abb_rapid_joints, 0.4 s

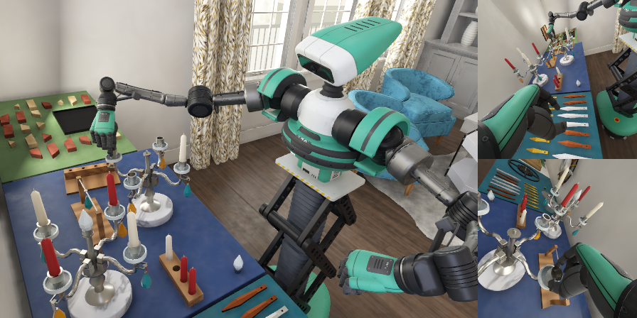R joints 70 39 -14 35 65 -97 -72, 577 -446 263, -4 2 -100, 57 82 0, 15, tips 15 26 125, 15 68 126, 6 43 74, -10 41 65, -21 39 59. L joints 56 77 -36 78 123 -102 -54, 399 421 348, -23 -17 -96, -40 91 -6, 14, tips 16 -26 124, 15 -67 125, 6 -43 74, -10 -40 66, -21 -39 59. Torso joints 341. Base. Camera 897 590 891, -56 -64 -52, -78 62 9
T_ROB_R: MoveAbsJ [70.2,38.8,-14.4,35.2,65.2,-97.1,-71.8], vmax, fine, tool0;
T_ROB_R: g_MoveTo 14.6;
T_ROB_R: Set_thumb [14.6,25.9,124.9];
T_ROB_R: Set_index [15.2,67.6,125.7];
T_ROB_R: Set_middle [6.1,43.4,73.8];
T_ROB_R: Set_ring [-10.2,40.6,65.4];
T_ROB_R: Set_little [-21.0,38.7,59.4];
T_ROB_L: MoveAbsJ [56.3,77.0,-35.7,78.0,122.7,-101.9,-54.3], vmax, fine, tool0;
T_ROB_L: g_MoveTo 13.5;
T_ROB_L: Set_thumb [15.5,-26.5,124.3];
T_ROB_L: Set_index [15.0,-67.0,125.2];
T_ROB_L: Set_middle [6.2,-43.0,73.9];
T_ROB_L: Set_ring [-10.0,-39.9,65.9];
T_ROB_L: Set_little [-21.1,-39.3,59.3];
Set_torso [340.8];
Set_base [0.0,0.0,0.0];

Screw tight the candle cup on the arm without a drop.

T_ROB_R: MoveAbsJ [58.4,42.1,-9.8,53.2,64.6,-91.5,-51.9], vmax, fine, tool0;
T_ROB_R: g_MoveTo 0.3;
T_ROB_R: Set_thumb [17.6,46.9,117.9];
T_ROB_R: Set_index [18.2,47.6,118.7];
T_ROB_R: Set_middle [6.1,43.5,68.5];
T_ROB_R: Set_ring [-10.1,40.6,60.2];
T_ROB_R: Set_little [-20.1,39.7,54.6];
T_ROB_L: MoveAbsJ [56.3,77.1,-35.7,78.1,122.8,-101.9,-54.3], vmax, fine, tool0;
T_ROB_L: g_MoveTo 13.3;
T_ROB_L: Set_thumb [15.2,-26.2,124.3];
T_ROB_L: Set_index [14.8,-66.6,125.1];
T_ROB_L: Set_middle [6.5,-43.3,73.7];
T_ROB_L: Set_ring [-10.2,-40.1,65.5];
T_ROB_L: Set_little [-21.5,-39.3,58.6];
Set_base [0.1,0.2,0.0];
